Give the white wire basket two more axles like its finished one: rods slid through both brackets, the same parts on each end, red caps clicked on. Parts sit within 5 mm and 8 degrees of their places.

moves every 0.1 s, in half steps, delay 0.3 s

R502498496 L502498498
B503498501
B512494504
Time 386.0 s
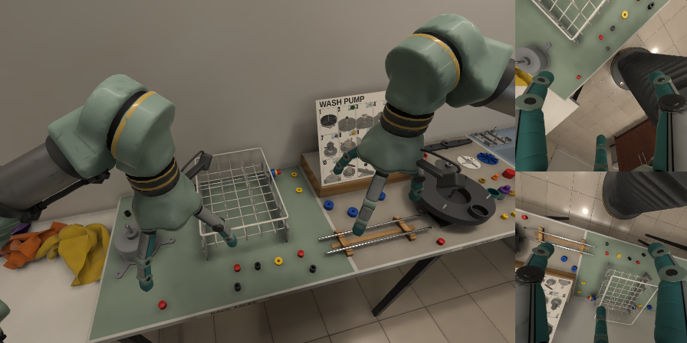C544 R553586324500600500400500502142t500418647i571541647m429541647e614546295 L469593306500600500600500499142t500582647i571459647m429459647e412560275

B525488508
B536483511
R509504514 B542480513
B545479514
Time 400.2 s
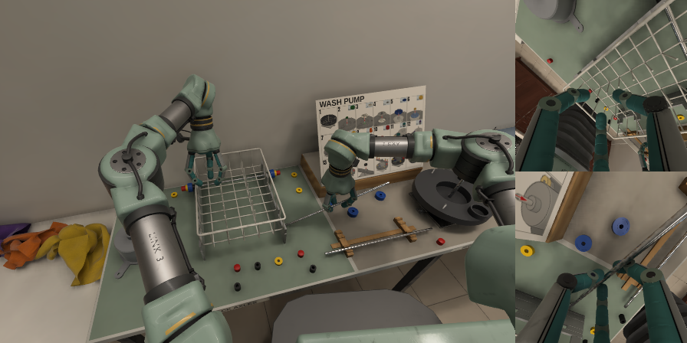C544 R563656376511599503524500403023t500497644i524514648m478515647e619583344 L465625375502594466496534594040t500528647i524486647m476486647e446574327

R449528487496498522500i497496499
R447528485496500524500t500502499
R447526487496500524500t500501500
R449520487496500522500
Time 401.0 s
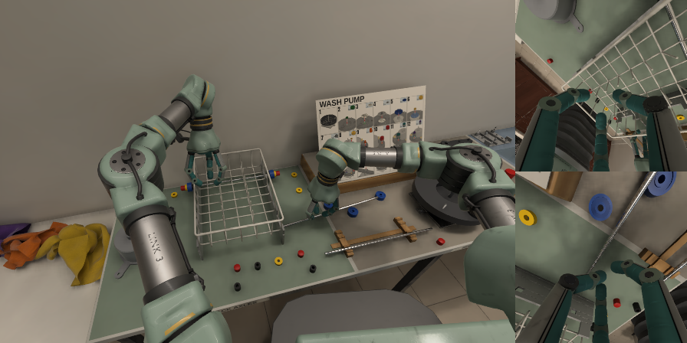C544 R548663372494600499526501403019t500500643i522512647m477513647e616593346 L465625375502594466496534594040t500528647i524486647m476486647e446574327

R502498496
hold
hold
hold
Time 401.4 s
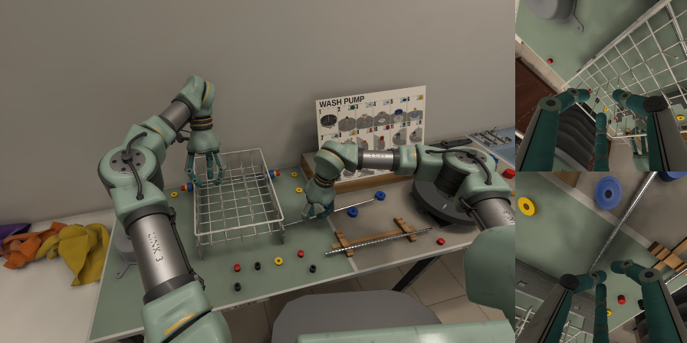C544 R545663371490600498526501403019t500501643i522512647m477513647e615595346 L465625375502594466496534594040t500528647i524486647m476486647e446574327

hold
hold
hold
hold
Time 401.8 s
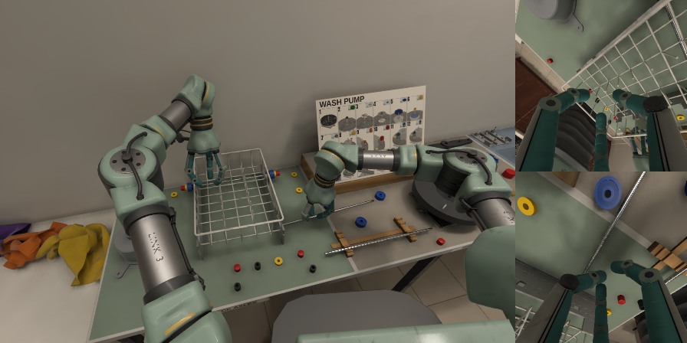C544 R545664371490600498526501403019t500501643i522512647m477513647e615595346 L465625375502594466496534594040t500528647i524486647m476486647e446574327

Rt500497501i502501501m498501501
Rt500479508i513507504m488507504
Rt500459511i528516504m473516504
Rt500435505i539523500m461523500
Rt500441497i533520497m467519497
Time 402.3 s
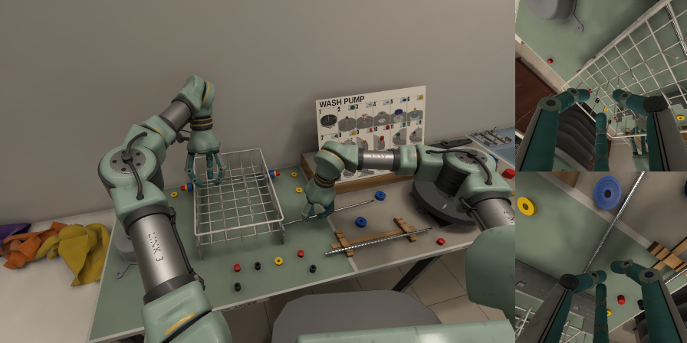C544 R545664371490600498526501403019t500501643i522512647m477513647e615595346 L465625375502594466496534594040t500528647i524486647m476486647e446574327

Rt500462493i523514495m477513495
Rt500482494m488507496
Rt500494498
Ri502502499
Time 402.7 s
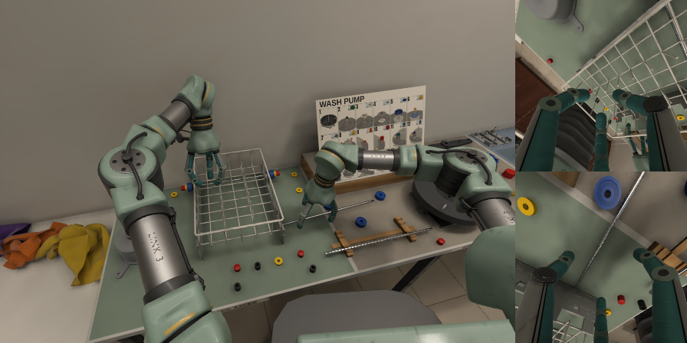C544 R545664371490600498526501403103t500446654i554530651m446531651e615595346 L465625375502594466496534594040t500528647i524486647m476486647e446574327

Rt500498500
Rt500499500
Rt500510500i494496500m507496500
Rt500512500i490494500m511494500
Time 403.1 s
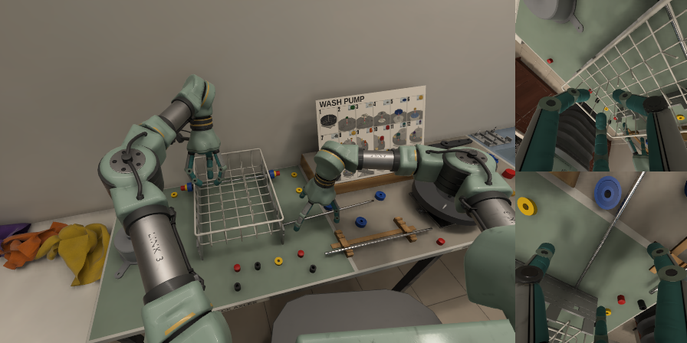C544 R545664371490600498526501403142t500419647i570540647m429541647e615595346 L465625375502594466496534594040t500528647i524486647m476486647e446574327

R504498498t500510499i490494500m510494500
R506498501t500507499i491495499m510494499
R510498503500500498500t500506500i491495500m510494500
R512500503t500505500i491495500m510494500
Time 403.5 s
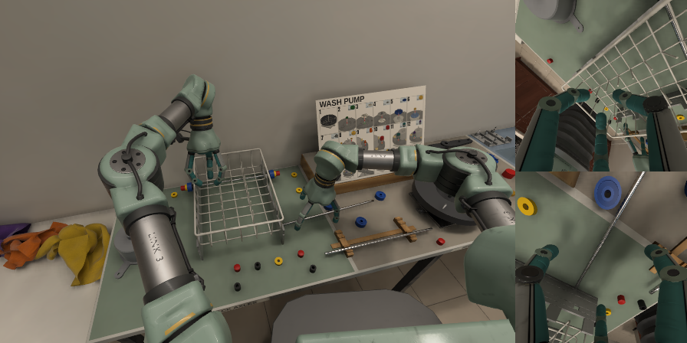C544 R545664371490600498526501403132t500427647i564537647m436537647e615595346 L465625375502594466496534594040t500528647i524486647m476486647e446574327

R516500506500500496500t500506500i490494500m511494500
R519500508t500507500i490494500m511494500
R525502511502498496500t500508500i490494500m510494500
R531502513503498494500t500508500i490494498m511494496
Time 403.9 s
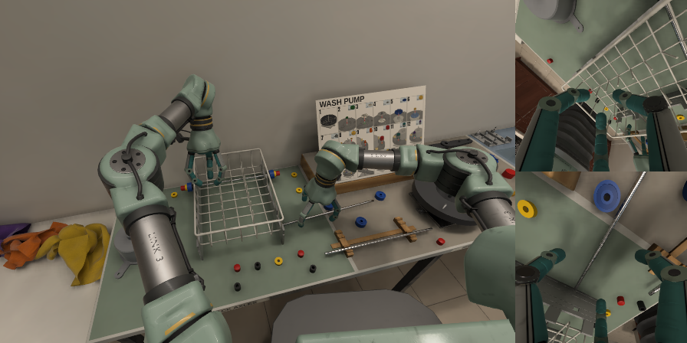C544 R546664372491600498526501403108t500435647i553531647m448530647e616595346 L465625375502594466496534594040t500528647i524486647m476486647e446574327

R535504514503498494500t500509500i490494494m510494492
R535504515501498492500t500509500i490494490m511493487
R533504513t500508500i489494488m510494490
R531502513501500494500t500511493i490494491m510495494
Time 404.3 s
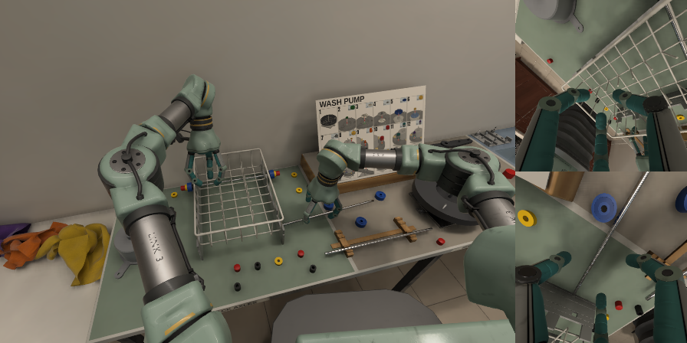C544 R549664374493600499526501403083t500444647i541524646m461523646e617594345 L465625375502594466496534594040t500528647i524486647m476486647e446574327

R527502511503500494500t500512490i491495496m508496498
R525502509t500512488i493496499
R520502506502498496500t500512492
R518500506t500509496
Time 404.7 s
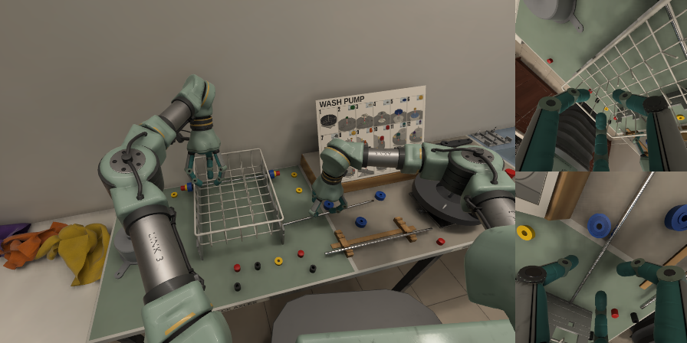C544 R554665376496600499527500404053t500456645i527515634m475515633e618593345 L465625375502594466496534594040t500528647i524486647m476486647e446574327

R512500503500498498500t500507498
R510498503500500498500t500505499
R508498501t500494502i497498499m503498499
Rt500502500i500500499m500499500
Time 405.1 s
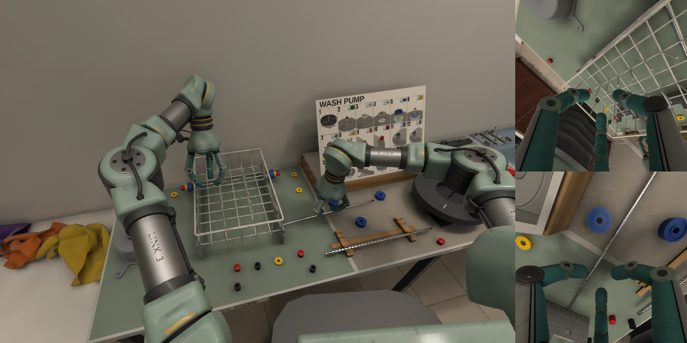C544 R557666378499600500527500404034t500472633i520512633m480512632e619593345 L465625375502594466496534594040t500528647i524486647m476486647e446574327

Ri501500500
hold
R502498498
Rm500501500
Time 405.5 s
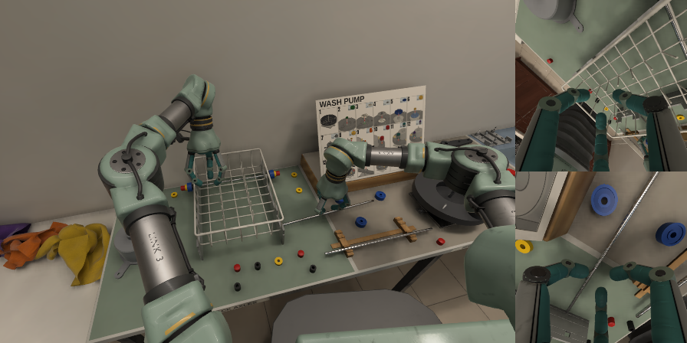C544 R558666378500600500528500404032t500472634i519511632m481511632e620593345 L465625375502594466496534594040t500528647i524486647m476486647e446574327

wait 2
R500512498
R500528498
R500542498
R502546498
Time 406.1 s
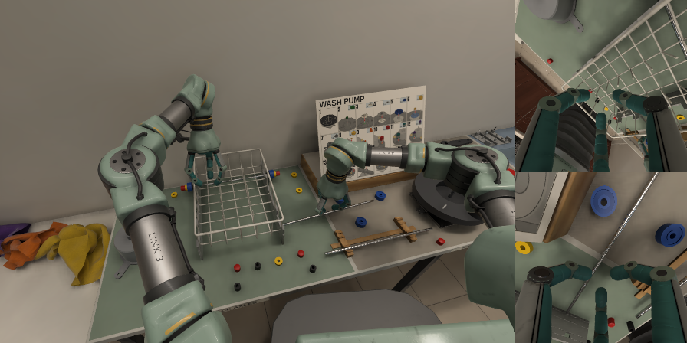C544 R559666379500600500527500404030t500477633i520511632m480512632e620593345 L465625375502594466496534594040t500528647i524486647m476486647e446574327

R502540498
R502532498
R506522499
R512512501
